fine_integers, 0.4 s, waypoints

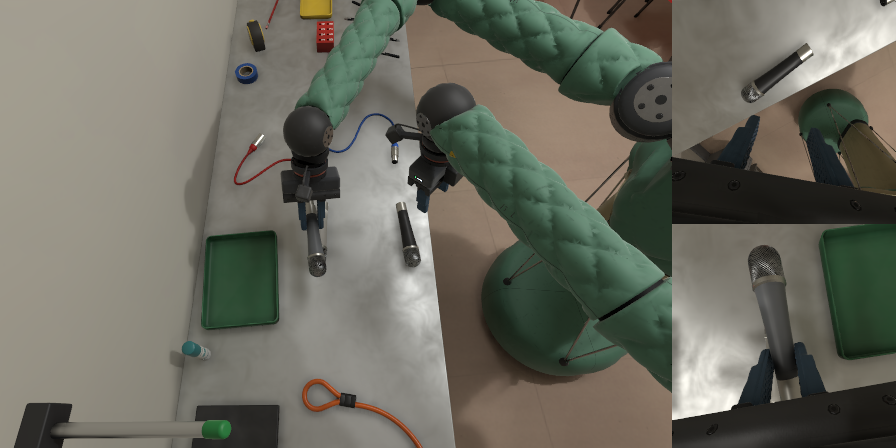R 643 -604 93, 33 28 -90, 79 -60 10, 25. L 460 -445 167, 3 14 -99, -100 -3 -3, 54. Camera 853 -292 855, -29 -32 -90, -70 71 -3
64262,-60357,9259,-26458,-13512,-6491,2459,45967,-44515,16729,-21630,21045,1151,5425

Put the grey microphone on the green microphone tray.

75959,-63751,7758,-29376,-7087,-6400,0,45957,-44549,16707,-21630,21050,1162,5425
